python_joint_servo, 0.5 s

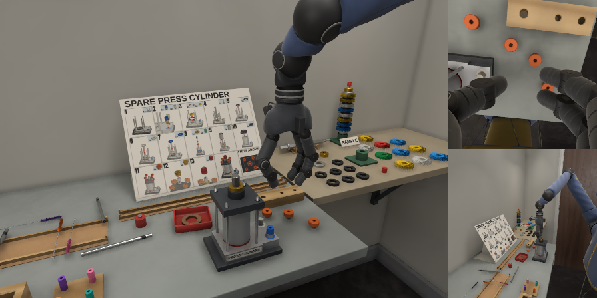R joints 150 22 -126 125 -51 40 -81, 561 -51 924, 0 0 -100, 0 -100 0, 37, tips 0 -30 176, 15 29 178, -15 30 178. Torso joints 385. Base. Camera 56 308 1234, 86 -36 -36, -39 -92 -2
arm.servo_j([2.620, 0.388, -2.194, 2.180, -0.893, 0.700, -1.417])
arm.gripper.move(0.037)
arm.move_thumb(0.000, -0.030, 0.176)
arm.move_index(0.015, 0.029, 0.178)
arm.move_middle(-0.015, 0.030, 0.178)
torso.move(0.385)
base.move(0.000, 0.000, 0.000)

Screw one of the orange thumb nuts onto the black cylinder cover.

arm.servo_j([2.508, 0.418, -2.203, 2.230, -0.914, 0.557, -1.474])
arm.gripper.move(0.025)
arm.move_thumb(0.000, -0.022, 0.175)
arm.move_index(0.015, 0.022, 0.177)
arm.move_middle(-0.015, 0.023, 0.177)
